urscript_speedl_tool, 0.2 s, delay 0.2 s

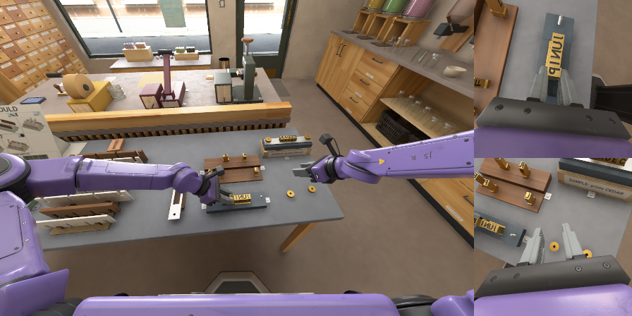R 231 460 346, -37 77 52, 82 0 58, 33. L -30 558 286, 65 75 7, 11 0 -99, 21. Base. Camera 1457, 0 75 66, 100 0 0

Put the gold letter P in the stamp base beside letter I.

speedl(in_tool([0.000, 0.000, 0.000, 0.00, 0.00, 0.00]), a=5) # right
rq_move(165) # right
speedl(in_tool([-0.013, -0.001, 0.016, 0.00, 0.00, 0.00]), a=5) # left
rq_move(255) # left
set_base([0.000, 0.000, 0.00])
